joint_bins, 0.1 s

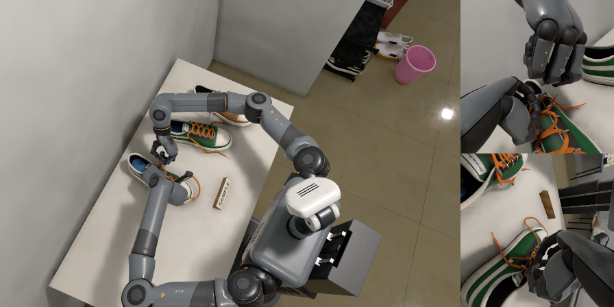R joints 62 41 -59 64 -69 89 10, 573 -44 141, 26 61 -75, -94 -2 -34, 3, tips 17 33 108, 25 60 109, 6 44 75, -13 40 66. L joints 66 50 -74 107 -148 59 -97, 559 3 87, 15 -16 -98, -98 9 -17, 0, tips 16 -41 107, 24 -50 108, 6 -45 64, -14 -43 56. Torso joints 658. Base. Camera 238 274 1452, 8 -35 -93, -86 -50 11

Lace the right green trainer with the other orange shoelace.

129 126 127 125 130 130 135 8 128 128 128 128 128 128 128 128 128 128 128 128 128 128 128 128 128 128 128 0 128 128 128 128 128 128 128 128 128 128 128 128 128 128 128 128
